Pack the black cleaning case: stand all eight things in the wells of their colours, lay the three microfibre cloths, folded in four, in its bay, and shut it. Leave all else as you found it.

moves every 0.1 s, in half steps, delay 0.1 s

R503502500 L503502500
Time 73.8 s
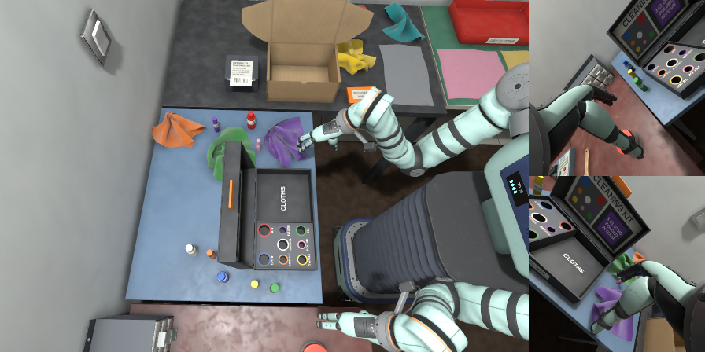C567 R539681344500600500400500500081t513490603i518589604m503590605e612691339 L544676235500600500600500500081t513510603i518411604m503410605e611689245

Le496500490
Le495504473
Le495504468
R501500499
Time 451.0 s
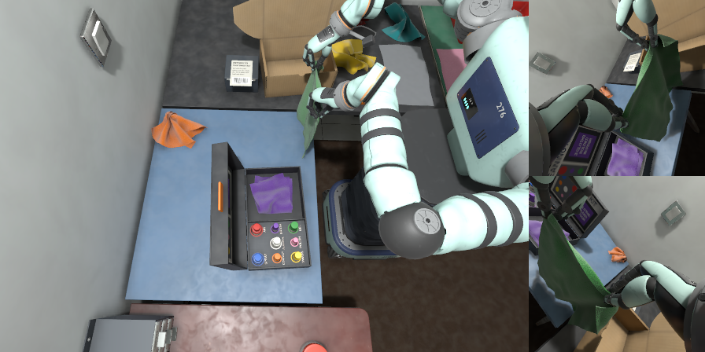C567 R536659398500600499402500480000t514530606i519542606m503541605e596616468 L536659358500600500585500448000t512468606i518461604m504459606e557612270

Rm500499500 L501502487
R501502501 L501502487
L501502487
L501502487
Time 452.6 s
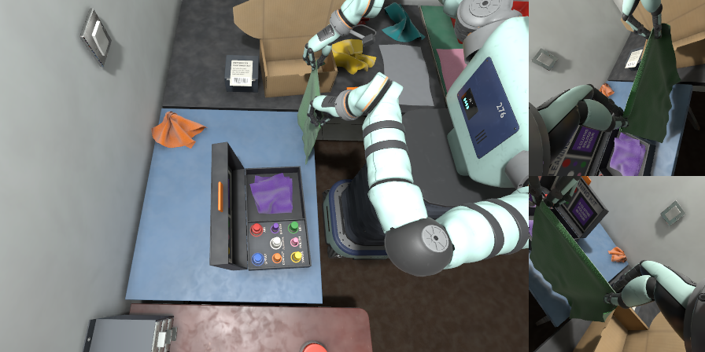C567 R536659399500600499402500479000t515531606i519542606m503541605e597615468 L536658352500600500585500448000t513468605i518460605m504459606e559612264

hold
hold
hold
hold
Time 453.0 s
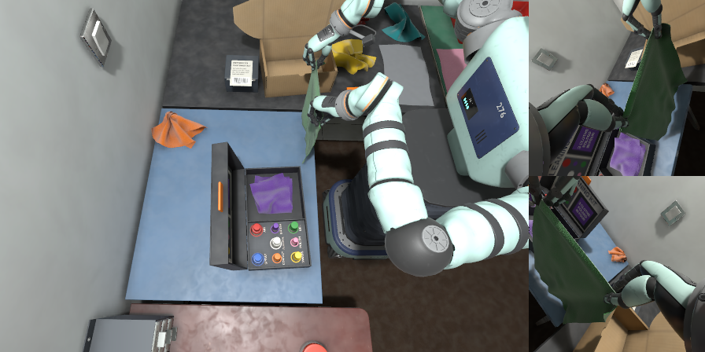C567 R536659399500600499402500479000t515531606i519542606m503541605e597616468 L536658352500600500585500448000t513468605i518460605m504459606e559612264

hold
hold
hold
hold
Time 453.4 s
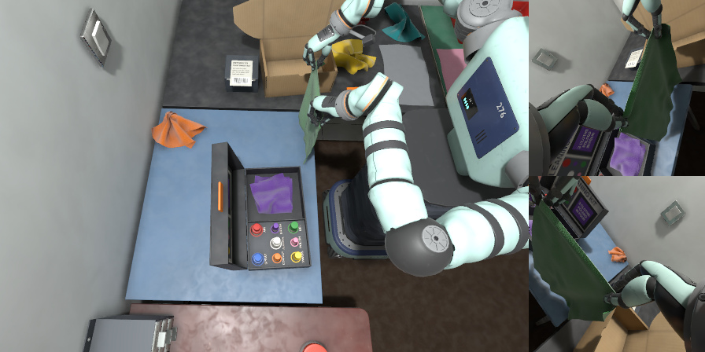C567 R536659399500600499402500479000t515531606i519542606m503541605e597616468 L536658352500600500585500448000t513468605i518460605m504459606e559612264

hold
hold
hold
hold
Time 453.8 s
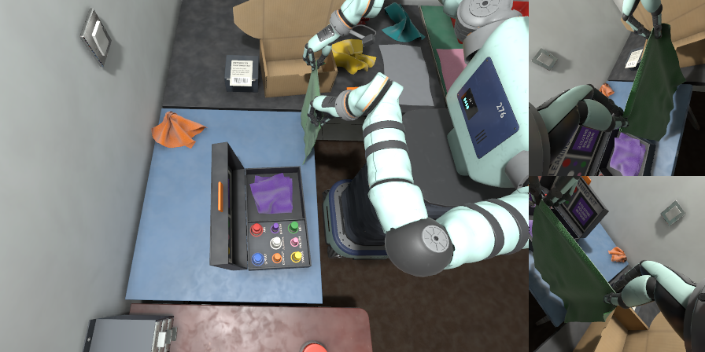C567 R536659399500600499402500479000t515531606i519542606m503541605e597616468 L536658352500600500585500448000t513468605i518460605m504459606e559612264

hold
hold
hold
hold
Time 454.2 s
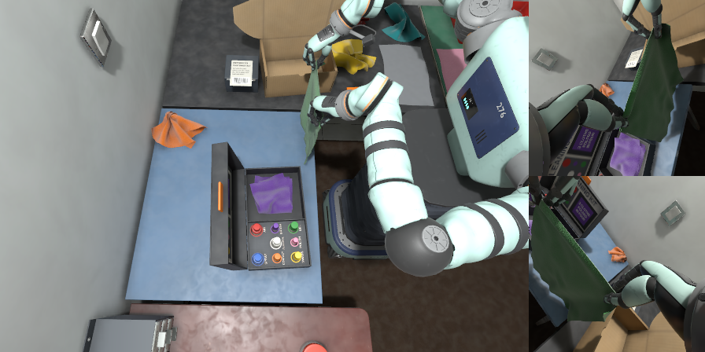C567 R536659399500600499402500479000t515531606i519542606m503541605e597616468 L536658352500600500585500448000t513468605i518460605m504459606e559612264

hold
hold
hold
hold
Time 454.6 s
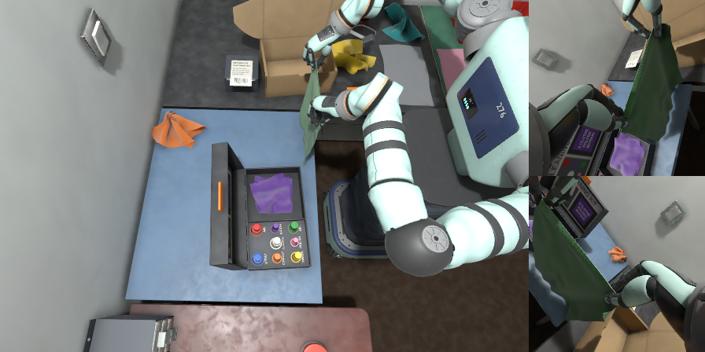C567 R536659399500600499402500479000t515531606i519542606m503541605e597616468 L536658352500600500585500448000t513468605i518460605m504459606e559612264

hold
hold
hold
hold
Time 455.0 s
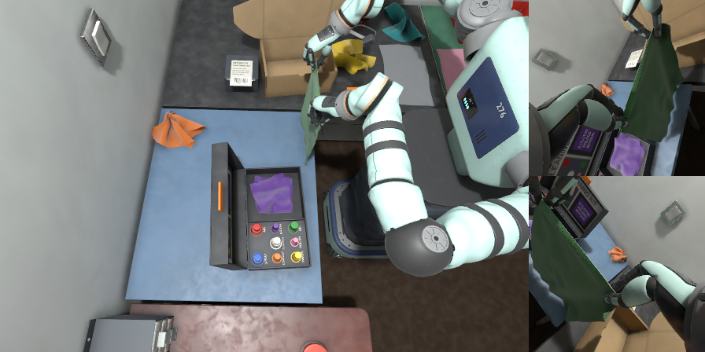C567 R536659399500600499402500479000t515531606i519542606m503541605e597616468 L536658352500600500585500448000t513468605i518460605m504459606e559612264

hold
hold
hold
hold
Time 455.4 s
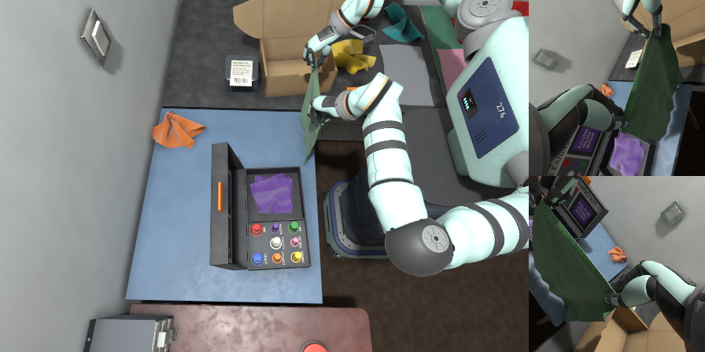C567 R536659399500600499402500479000t515531606i519542606m503541605e597616468 L536658352500600500585500448000t513468605i518460605m504459606e559612264

hold
hold
hold
L501504493
R502500504 L501504490
